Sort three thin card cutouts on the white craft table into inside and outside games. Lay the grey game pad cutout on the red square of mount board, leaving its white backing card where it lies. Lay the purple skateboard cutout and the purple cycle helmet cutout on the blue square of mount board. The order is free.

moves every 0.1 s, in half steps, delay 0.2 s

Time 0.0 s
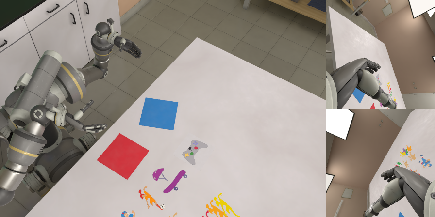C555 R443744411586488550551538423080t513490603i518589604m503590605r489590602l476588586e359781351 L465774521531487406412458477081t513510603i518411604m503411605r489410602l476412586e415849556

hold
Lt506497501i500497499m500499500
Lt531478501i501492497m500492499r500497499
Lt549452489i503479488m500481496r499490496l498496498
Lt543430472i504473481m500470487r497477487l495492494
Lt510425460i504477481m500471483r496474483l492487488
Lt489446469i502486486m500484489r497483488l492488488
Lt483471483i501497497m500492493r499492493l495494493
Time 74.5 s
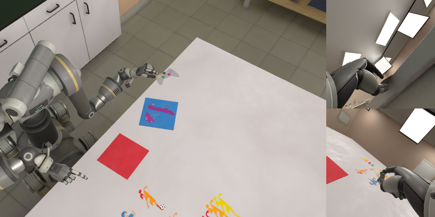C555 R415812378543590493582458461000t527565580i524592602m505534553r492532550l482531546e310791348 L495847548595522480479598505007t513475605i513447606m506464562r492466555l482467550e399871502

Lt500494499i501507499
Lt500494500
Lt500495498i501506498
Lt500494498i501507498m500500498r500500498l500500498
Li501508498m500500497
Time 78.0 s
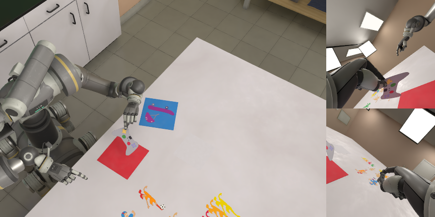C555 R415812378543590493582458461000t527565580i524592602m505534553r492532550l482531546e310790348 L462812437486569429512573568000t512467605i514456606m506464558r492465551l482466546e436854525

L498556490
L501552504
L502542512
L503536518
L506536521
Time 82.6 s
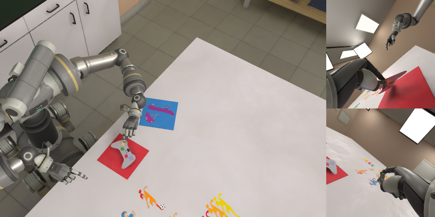C555 R415811378543590493582458461000t527565580i524592602m505534553r492532550l482531546e310790348 L460832434483568429517573566000t512467605i514456606m506464558r492465551l482466546e447818552

L501522506
L501522504
L501520504
L500518502
L500516502
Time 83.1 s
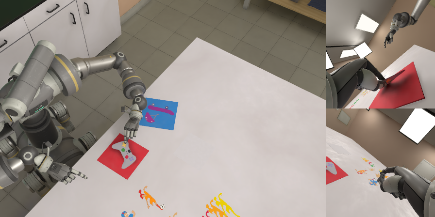C555 R415811379543590493582458461000t527565580i524592602m505534553r492532550l482531546e310790347 L461838436483568429517573566000t512467605i514456606m506464558r492465551l482466546e443824552

L500516502
hold
hold
hold
Lt501494498i501506498
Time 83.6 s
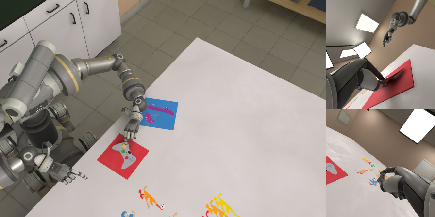C555 R415811378543590493582458461000t527565580i524592602m505534553r492532550l482531546e310790347 L461841437483568429517573566000t512467605i514456606m506464558r492465551l482466546e442827552

Lt500500499i500500499m500500502r500500502l500500501
Lt500506500i499493500m500500504l500500502
Lt500508500i499491500m500500504l500500503
Lt500508500i499491500r500500502l500500501
Lt500504500i499495500l500500501
Li500498500l500500501
Lr500500501
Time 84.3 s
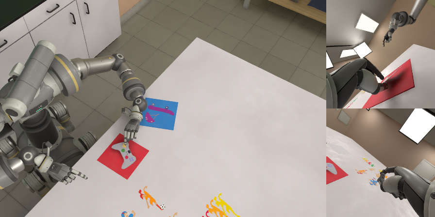C555 R415811378543590493582458461000t527565580i524592602m505534553r492532550l482531546e310790347 L461841436483568429517573566006t512474605i513448606m506464562r492465553l482466548e442827552

hold
Lr500501501l500501501
L503498508l501501501
L506496521
L508492533
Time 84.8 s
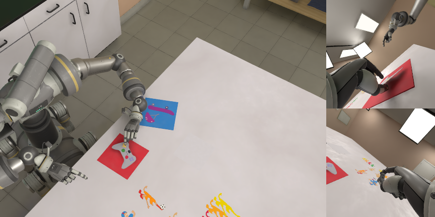C555 R415811378543590493582458461000t527565580i524592602m505534553r492532550l482531546e310790347 L461841436483568429517573566008t512476605i513446606m506464562r492465555l482467550e442827552

L509484541e482486524
L509472541e484480525
L508460535e490476522
L506456523
L504456513
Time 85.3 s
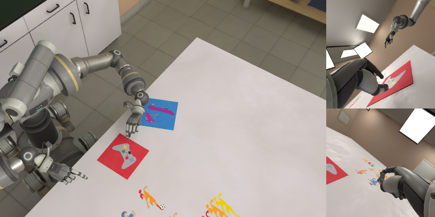C555 R415811378543590493582458461000t527565580i524592602m505534553r492532550l482531546e310790348 L463837445483568429517573566008t512476605i513446606m506464562r492466555l482467550e438824557

L501464506
L500472502
L500484500
L500492500
hold
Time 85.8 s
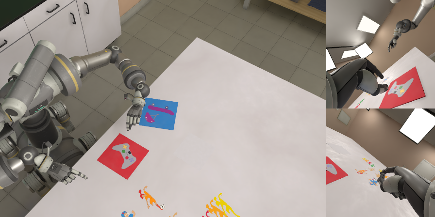C555 R415811378543590493582458461000t527565580i524592602m505534553r492532550l482531546e310790348 L464827449483568429517573566008t512476605i513446606m506464562r492466555l482467550e437820560

hold
hold
L500476500t500502500i499497500
L500450500t500506500i499494500e511478502
L500430500t500509500i500491500e515468503
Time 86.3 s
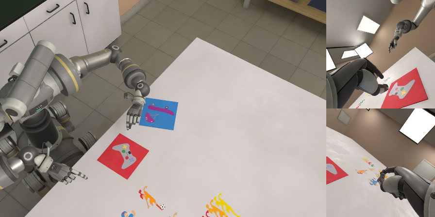C555 R415811378543590493582458461000t527565580i524592602m505534553r492532550l482531546e310790348 L464826449482568429517573566008t512476605i513446606m506464562r492466555l482467550e438820560

L500422500t500511500i500489500e516468501
L498432500t500511500i500489500e514472500
L500452500t500508500
L500474500
hold
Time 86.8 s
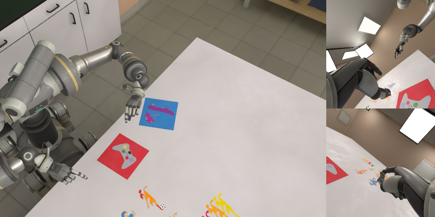C555 R415811378543590493582458461000t527565580i524592602m505534553r492532550l482531546e310790348 L464808449483569429517573566028t512488605i512432606m506464562r492466555l482467550e441813560

hold
Li500499500
hold
hold
hold
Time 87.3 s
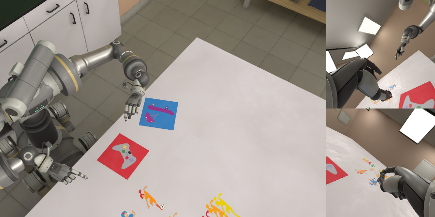C555 R415811378543590493582458461000t527565580i524592602m505534553r492532550l482531546e310790348 L464806449483568429517573566032t512491605i512430606m506464562r492466555l482467550e442812560

hold
hold
hold
hold
hold
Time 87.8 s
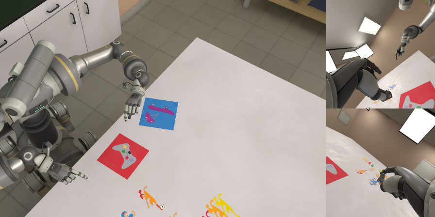C555 R415811378543590493582458461000t527565580i524592602m505534553r492532550l482531546e310790348 L464806449483568429517573566032t512492605i512429606m506464562r492466555l482467550e442812560

done
